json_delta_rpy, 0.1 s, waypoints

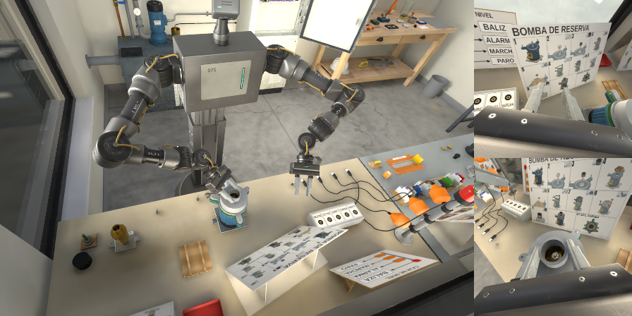R 515 -76 212, 61 55 -57, 66 -75 0, 52. L 618 179 259, 73 -31 -61, -39 -92 0, 36. Base. Camera 985 -350 1082, -57 31 -76, 36 93 11

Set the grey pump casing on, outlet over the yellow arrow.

{"right": {"position": {"x": -1.0, "y": 0.8, "z": -12.2}, "rotation": {"roll": -0.1, "pitch": 0.3, "yaw": -0.5}, "grip": 0.38}, "left": {"position": {"x": -0.9, "y": 0.5, "z": 0.3}}}
